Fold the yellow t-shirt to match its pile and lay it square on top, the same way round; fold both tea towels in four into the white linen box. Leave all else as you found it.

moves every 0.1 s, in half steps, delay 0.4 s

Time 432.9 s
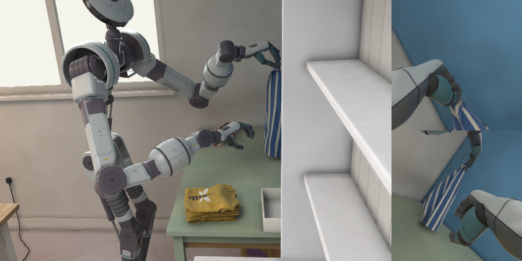C520 R546680690563571532563429532046t521525653i530591654m506591654e403677599 L591593731573568510433574491000t518451653i529437655m506435654e496651804

L497454495500506490500
L499474496
hold
L500500500
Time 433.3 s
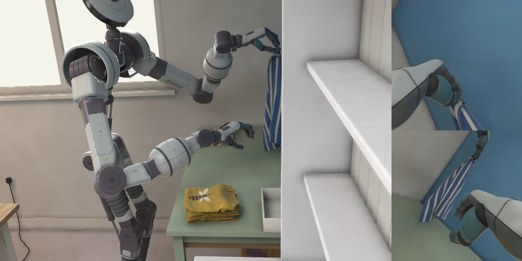C520 R546680690563571532563429532046t521525653i530591654m506591654e403677599 L590576728580560506441580496000t518451653i529437655m506435654e501645803

hold
hold
hold
hold
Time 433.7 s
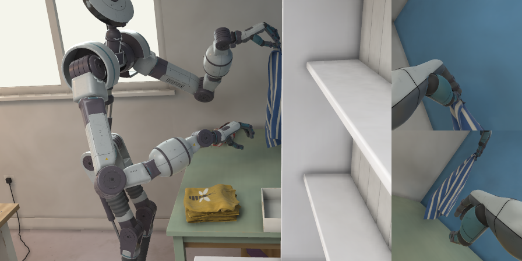C520 R546680690563571532563429532046t521525653i530591654m506591654e403677599 L590573728581558505442582496000t518451653i529437655m506435654e502644803

hold
hold
hold
hold
